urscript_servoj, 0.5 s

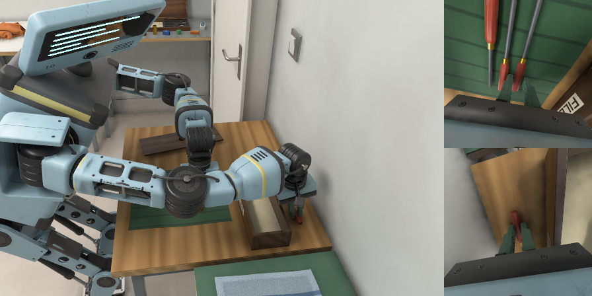R joints 110 21 -74 46 70 -81 -70, 726 -247 18, 19 0 -98, -98 -7 -19, 14. L joints 113 -7 -89 79 82 -80 -3, 446 -162 19, 0 -17 -98, 100 1 0, 22. Torso joints 345. Base. Camera 367 -944 787, 14 80 -59, 99 -15 3
servoj([1.9283, 0.3585, -1.2937, 0.7950, 1.2164, -1.4174, -1.2273]) # right
rq_move(223) # right
servoj([1.9670, -0.1302, -1.5587, 1.3780, 1.4309, -1.3993, -0.0551]) # left
rq_move(205) # left
set_torso([0.345])
set_base([0.000, 0.000, 0.0000])

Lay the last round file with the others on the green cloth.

servoj([1.9577, 0.3670, -1.2819, 0.8172, 1.2199, -1.4583, -1.2191]) # right
rq_move(255) # right
servoj([1.9955, -0.0953, -1.5318, 1.4283, 1.4528, -1.4374, -0.0426]) # left
